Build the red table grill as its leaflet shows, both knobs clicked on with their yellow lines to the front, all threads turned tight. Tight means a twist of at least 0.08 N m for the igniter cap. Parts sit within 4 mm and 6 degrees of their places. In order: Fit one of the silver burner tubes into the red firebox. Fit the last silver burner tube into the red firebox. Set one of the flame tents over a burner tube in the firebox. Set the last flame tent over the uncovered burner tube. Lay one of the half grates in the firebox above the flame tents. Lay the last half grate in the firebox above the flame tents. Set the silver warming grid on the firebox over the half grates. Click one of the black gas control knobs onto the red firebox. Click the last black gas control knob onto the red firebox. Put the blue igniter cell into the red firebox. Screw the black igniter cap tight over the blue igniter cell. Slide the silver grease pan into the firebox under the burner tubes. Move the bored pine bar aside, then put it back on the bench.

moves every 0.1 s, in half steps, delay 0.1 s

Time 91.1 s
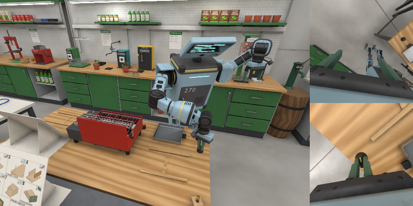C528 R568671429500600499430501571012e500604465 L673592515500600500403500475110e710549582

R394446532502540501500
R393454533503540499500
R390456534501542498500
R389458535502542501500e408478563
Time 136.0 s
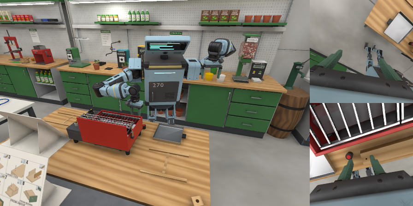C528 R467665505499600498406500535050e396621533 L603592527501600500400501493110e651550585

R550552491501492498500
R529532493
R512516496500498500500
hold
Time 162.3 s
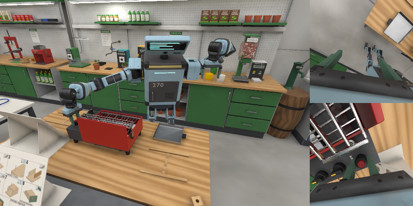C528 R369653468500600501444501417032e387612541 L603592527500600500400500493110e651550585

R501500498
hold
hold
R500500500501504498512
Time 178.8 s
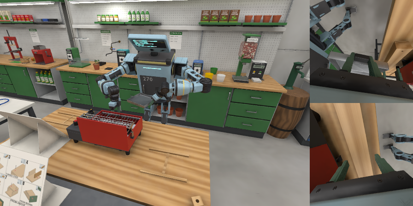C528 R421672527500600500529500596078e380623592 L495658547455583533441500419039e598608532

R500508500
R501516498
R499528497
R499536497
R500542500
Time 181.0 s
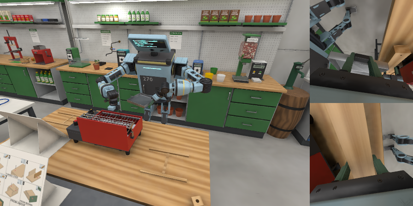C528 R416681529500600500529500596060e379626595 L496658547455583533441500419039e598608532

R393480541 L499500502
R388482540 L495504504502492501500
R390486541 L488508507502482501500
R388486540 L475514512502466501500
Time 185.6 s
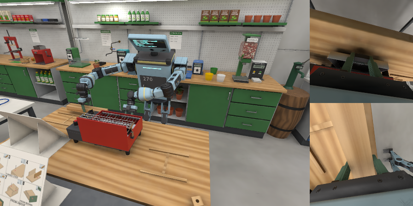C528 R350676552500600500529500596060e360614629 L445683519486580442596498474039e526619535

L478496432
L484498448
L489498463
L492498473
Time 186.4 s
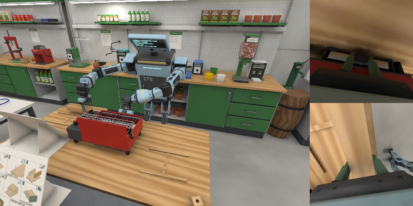C528 R350676552500600500529500596060e361614629 L439684500485580442596499474039e522619537

L495500487
L498500492
hold
hold
L499500497500500500513
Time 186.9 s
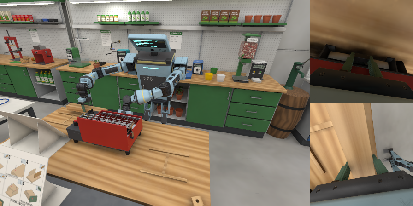C528 R350676553500600500529500596060e361614629 L439684498485580442596499474039e521619537

L501498498
hold
L502500501
hold
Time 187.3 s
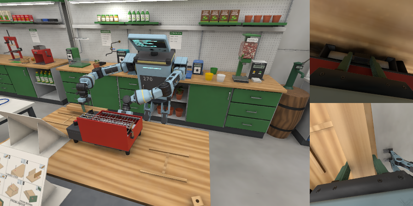C528 R350676552500600500529500596060e361614629 L439683498485580442596499474052e521619537

hold
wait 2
R512496496 L504496512
R528496490 L508490524
R554498481 L514482533
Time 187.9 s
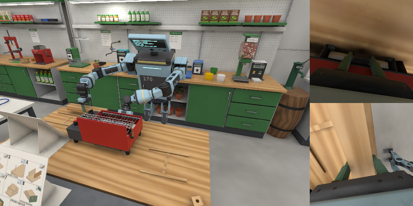C528 R350676552500600500529500596060e361614629 L439683499485580442596499474052e522619537

R574500473 L524476536504498498500
R593500467 L546462529512494496500
R605500463 L568448517522490496500
R612500460 L583436510529486493500
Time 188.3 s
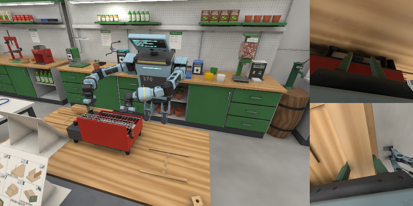C528 R365677547500600500529500596060e362616624 L444678506487582445597499475052e527616533

R611500462501498498500 L588432509532486493500e570456468
R609500461e526514440 L590430510533486494500
R607500459e530514438 L590430510535484495500
R609502461e537516435 L591430509537484496500
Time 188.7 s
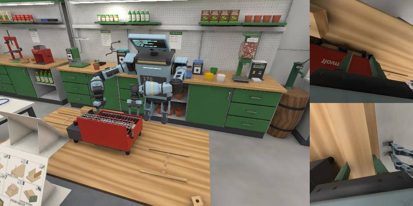C528 R389677538500600500529500596060e367620612 L463664508495593463599499485052e543607526

R608502462 L591428509537484496500
R597498464 L582434507534484496500
R584500470 L569444506531486497500
R561500478 L547460505523492499500
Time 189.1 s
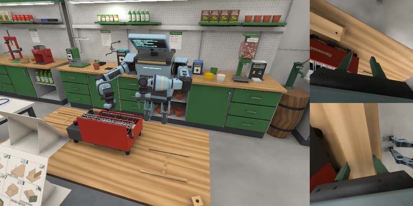C528 R412678530500600501529499596060e376624598 L481649510500599487600500496052e558601524

R535498488 L529474503514494500500
R515496496 L513488502
hold
hold
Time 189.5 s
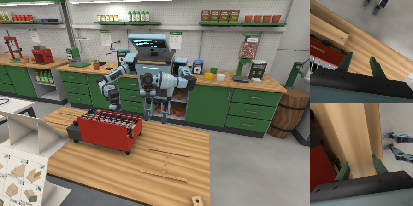C528 R421679527500600500529499596060e381625593 L489643511500600499600500501052e564600524

hold
R501500498 L502500501
R501504498
R500512500499500502500
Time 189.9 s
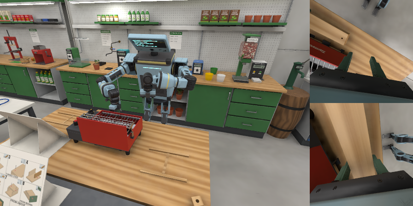C528 R421679527500600500529500596060e381625593 L489643511500600499600500501052e564600524

R500518500
R502520501
R500518500
R500512500
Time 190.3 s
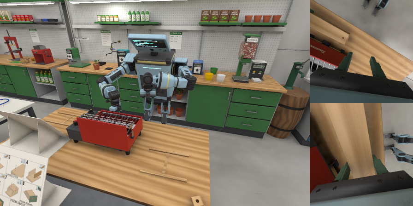C528 R421683527500600500529500596060e381627593 L489643511500600499600500501052e564600524

R500510500498502499512
hold
R500504500500500500500
R500502500
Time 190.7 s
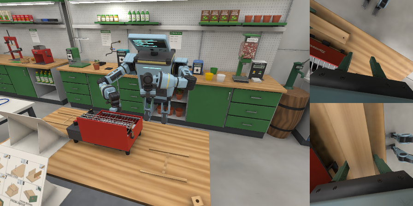C528 R421685527500600499529501596072e382628593 L489643511500600499600500501052e564600524

hold
hold
R500484500
R499468502
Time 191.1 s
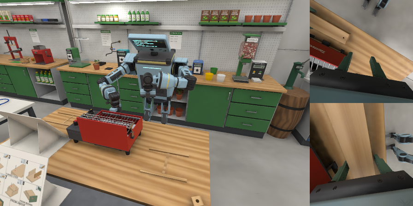C528 R421685527500600500529500596072e382628593 L489643511500600499600500501052e564600524

R501452503
R502442511
R510428531
R516420552
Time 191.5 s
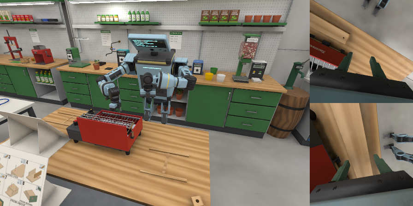C528 R422674528500600499529501596072e380625593 L489643511500600499600500501052e564600524

R518418563
R516424562e475462515
R513444545e480456508
R510466528e488470504
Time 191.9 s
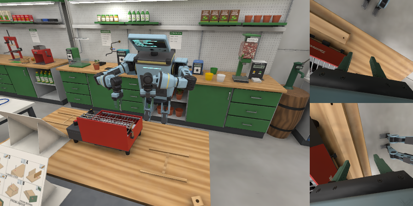C528 R425657541500600499529501596072e374618597 L489643511500600499600500501052e564600524

R505484513e496486502
R501496506
hold
hold
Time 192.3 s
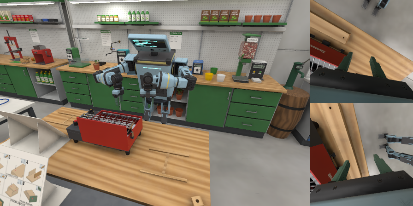C528 R426654543500600499529501596072e373613598 L489643511500600499600500501052e564600523

hold
hold
hold
hold
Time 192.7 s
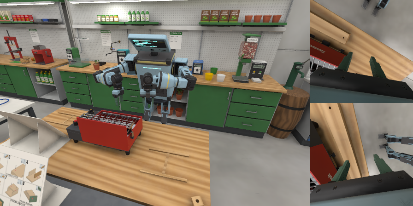C528 R426654543500600499529501596072e373614598 L489643511500600499600500501052e564600523

hold
hold
hold
hold
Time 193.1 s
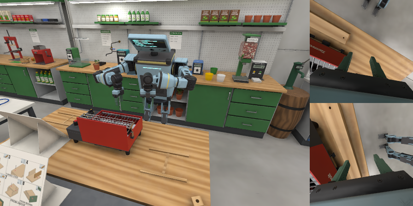C528 R426654543500600499529501596072e373614598 L489643511500600499600500501052e564600523

done
